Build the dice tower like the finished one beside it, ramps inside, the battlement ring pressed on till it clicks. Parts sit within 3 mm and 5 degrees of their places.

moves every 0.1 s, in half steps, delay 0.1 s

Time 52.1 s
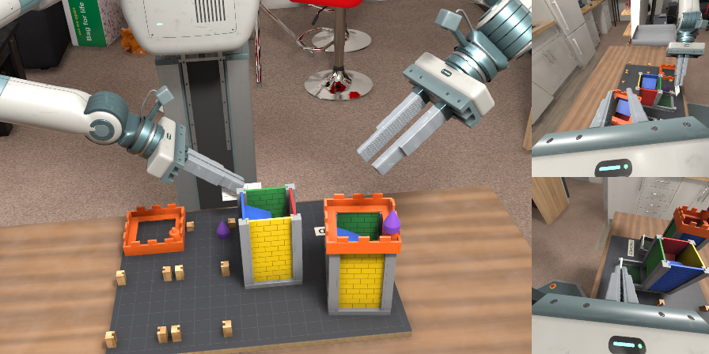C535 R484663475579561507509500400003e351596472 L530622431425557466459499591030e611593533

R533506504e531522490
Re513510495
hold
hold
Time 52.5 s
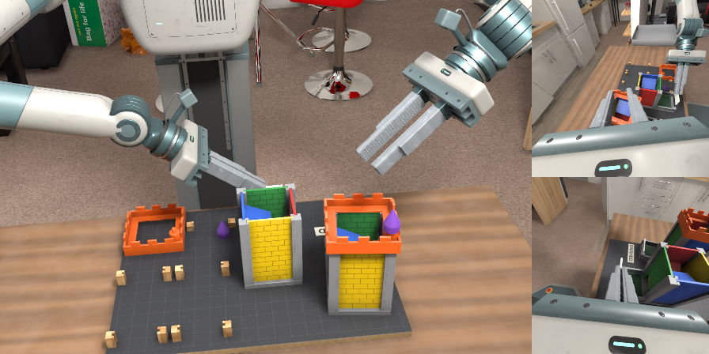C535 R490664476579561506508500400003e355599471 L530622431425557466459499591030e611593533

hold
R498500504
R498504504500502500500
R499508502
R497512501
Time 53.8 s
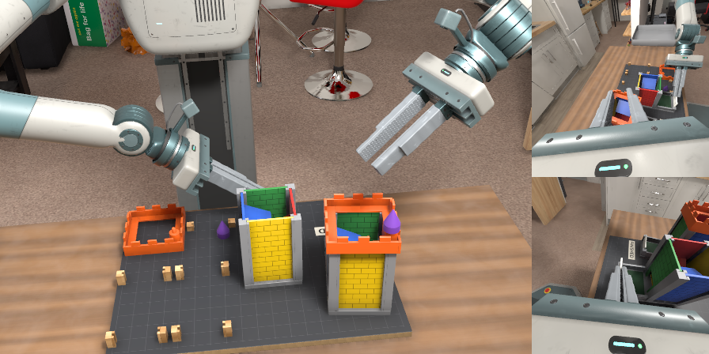C535 R490670476579561506507500400003e355604472 L530622431425557466459499591030e611592533

R498512504
R497512503
R497514501
R499514502
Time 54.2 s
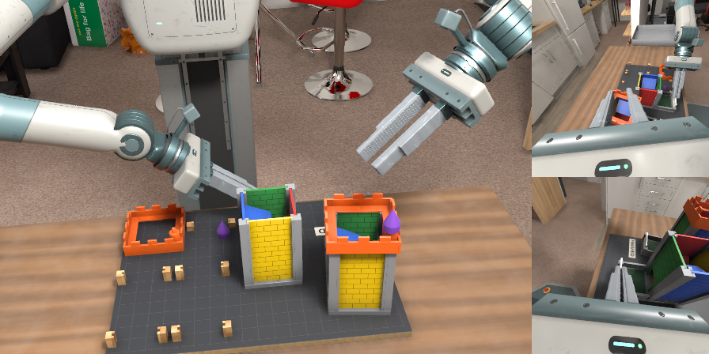C535 R490672476579561506507500400003e355605472 L530622431425557466459499591030e611592533

R499514502
R498512504
R497508503
hold
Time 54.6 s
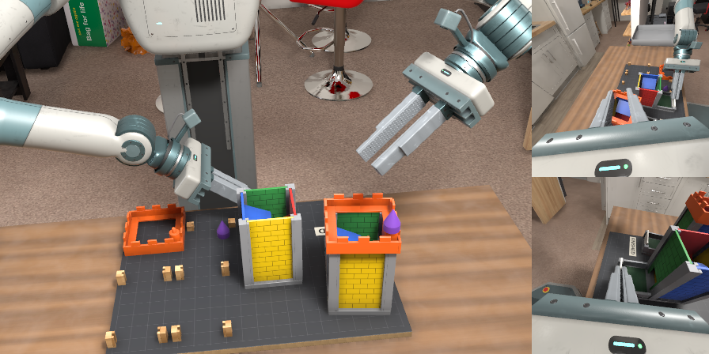C535 R490674476579561506507500400003e356607472 L530622431425557466459499591030e611592533

hold
hold
R498500504500500500517
hold
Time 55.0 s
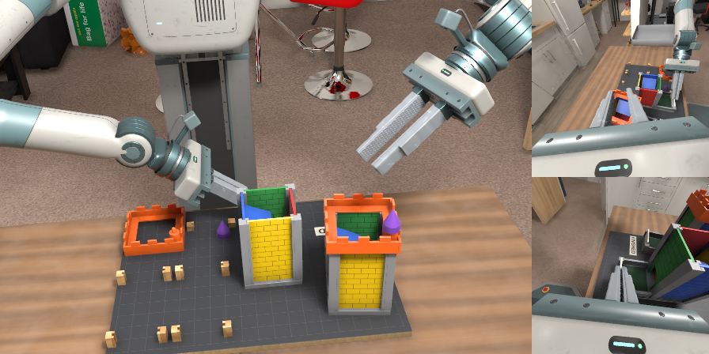C535 R490675476579560506507500400003e355607473 L530622431425557466459499591030e611592533

hold
R499498502
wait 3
R498482504
R497464503
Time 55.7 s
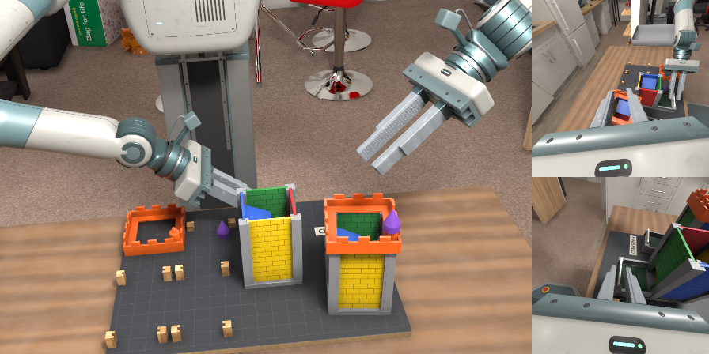C535 R490675476579561506507500400020e356607473 L530622431425557466459499591030e611592533

R490438507e490452493
R479424512
R451426526
R419440538
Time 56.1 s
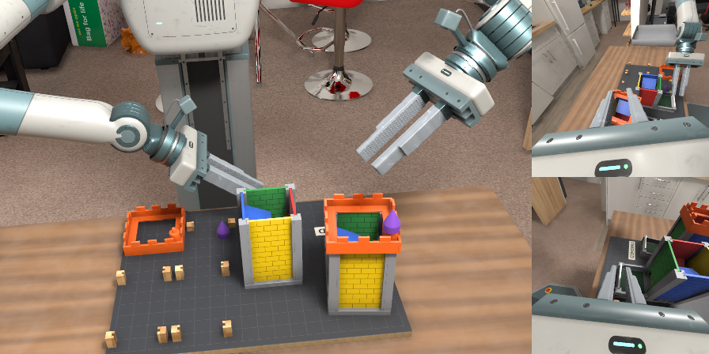C535 R488666477579561506507500400020e354602472 L530622431425557466459499591030e611592533

R391460537e401442543
R376478527500498500535e396432552
R375498505e407422550
R376516483502500501540e414442555
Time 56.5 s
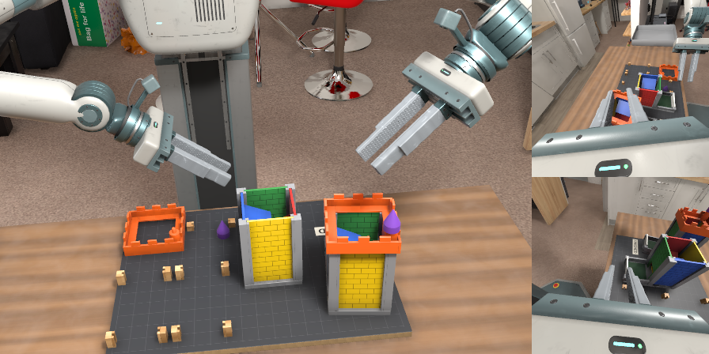C535 R471660481579561506507500400043e339594478 L529622431425557466459499591030e611592533

R379526467502500501534e417476563
R378532458499500502540
R387530460499500502535
R395528466
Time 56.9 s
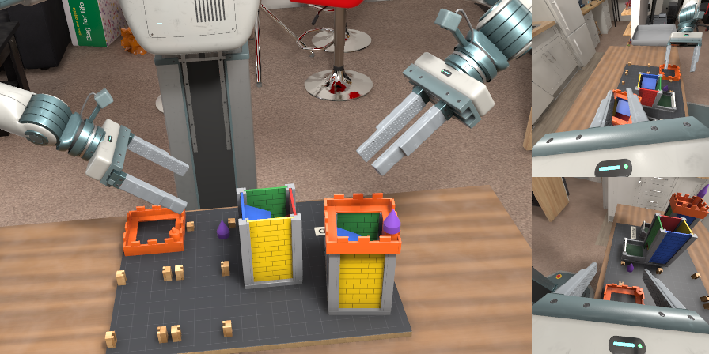C535 R452664475579561506507500400121e324588488 L530622431425557466459499591030e611593533

R416522473
R437516480
R464510488
hold
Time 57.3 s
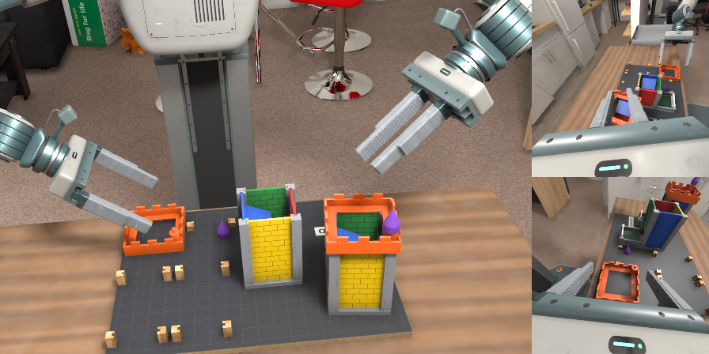C535 R438667471579561506507500400124e314595499 L529622431425557466459499591030e611593533

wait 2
R499498502
hold
R501504503
R505514502
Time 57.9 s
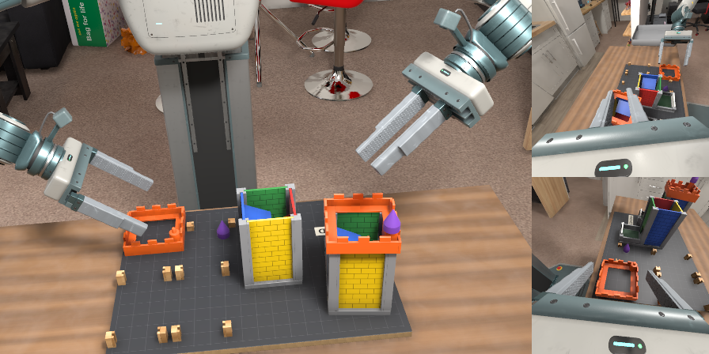C535 R437668470579561506507500400124e312596501 L529622431425557466459499591030e611593533

R510526502
R514538502
R516544503
R516548503
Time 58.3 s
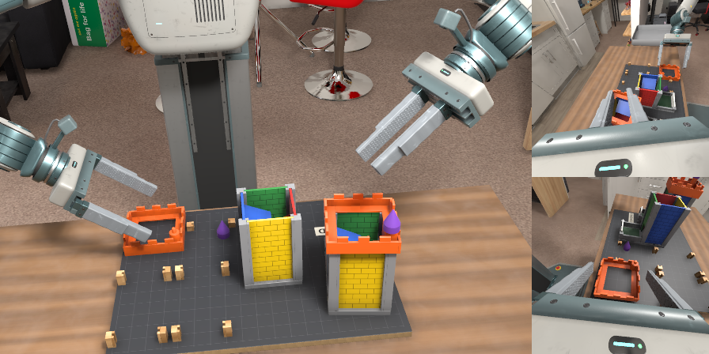C535 R439672470579561506507500400124e314598500 L529622431425557466459499591030e611593533

R514544502
R514540504e521520483
R512530503
hold
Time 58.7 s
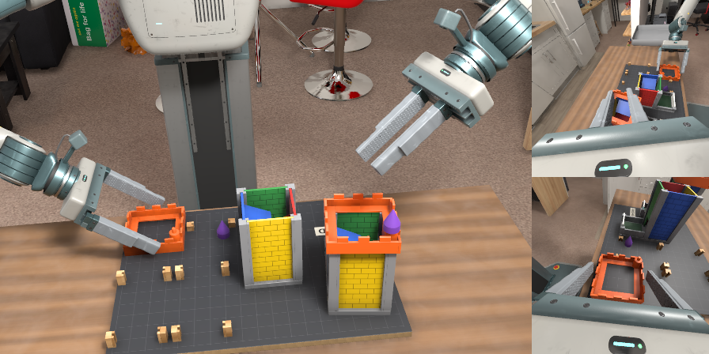C535 R441680470579561506507500400124e317602497 L529622431425557466459499591030e611593533

hold
hold
R498498504500500500460
R498498504500498500460
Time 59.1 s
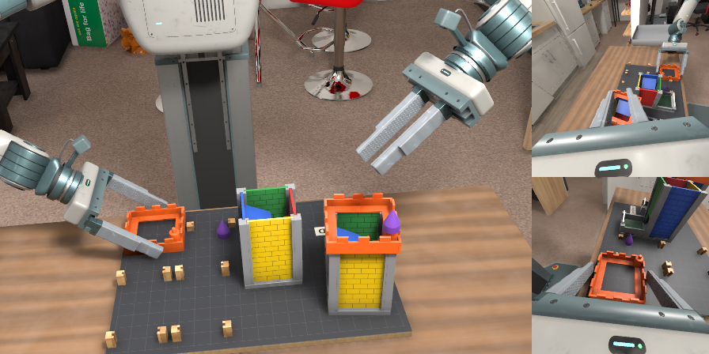C535 R442681470579561506507500400124e318603496 L530622431425557466459499591030e611593533

R499498502500500500460
R499498502500500500490
R499498502500500500490
R501498503500500500490
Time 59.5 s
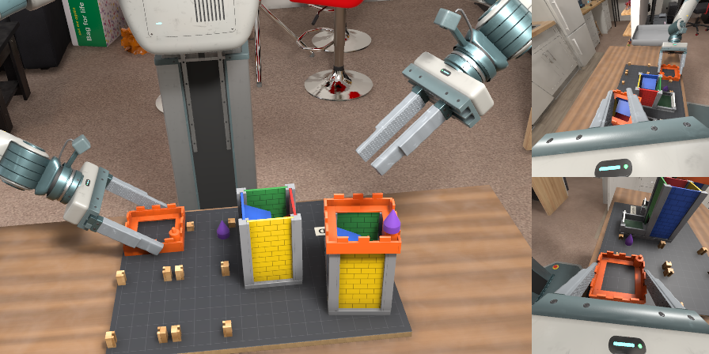C535 R442681470579561506507500400106e318603496 L530622431425557466459499591030e611593533

hold
hold
R499498502
hold
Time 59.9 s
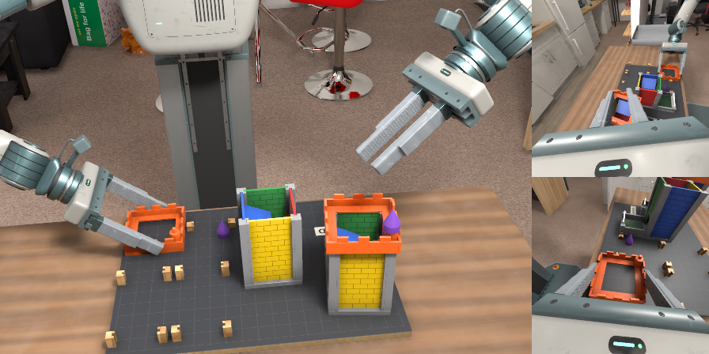C535 R442681470579562506507500400106e318603496 L530622431425557466459499591030e611593533

hold
hold
R499480502
R500460500
R507436494
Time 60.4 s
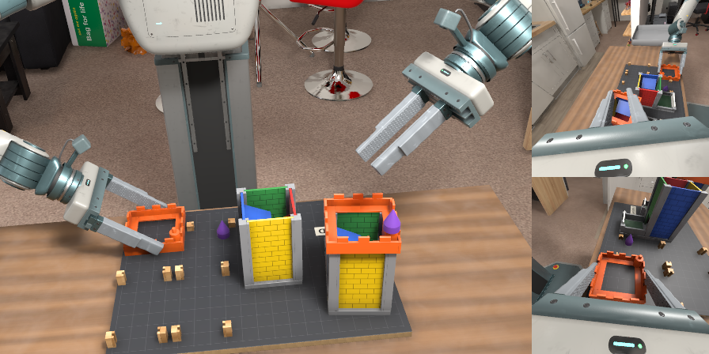C535 R442681470579562506507500400106e318603496 L529622431425557466459499591030e611593533

R517420486
R534404469
R549394454
R561388442e545442448
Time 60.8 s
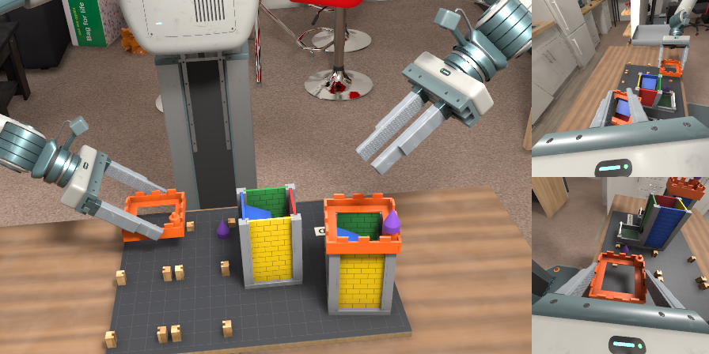C535 R444670468579562506507500400106e318596495 L529622431425557466459499591030e611593533

R566386437e553442445
R570386437e560442444
R572388438e564446446
R585402442e576452442
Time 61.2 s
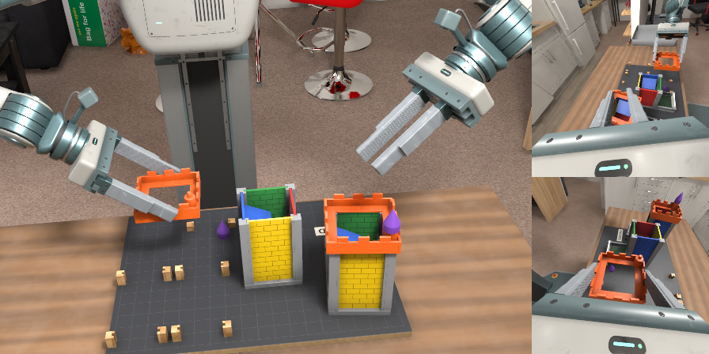C535 R454652458578562506508500400106e326586486 L530622431425557466459499591030e611592533

R601420447e595460435
R620454458e612474432
R632480465e621484432 Le498496495
R632504476498500499500e622500439
